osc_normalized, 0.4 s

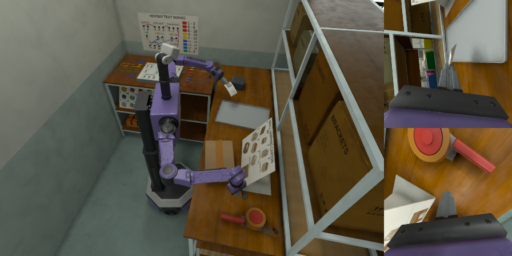R 465 -549 122, 15 1 -99, -86 -50 -13, 0. L 507 413 197, 68 -61 -41, -25 33 -91, 0. Base. Camera 225 -1143 1276, -1 69 -72, 100 0 -1

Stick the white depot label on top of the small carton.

[-0.025, 0.225, 0.090, 0.101, 0.005, -0.430, 0.97, -0.075, -0.591, -0.017, -0.034, 0.026, -0.180, 1.00, 0.000, 0.000, 0.000]
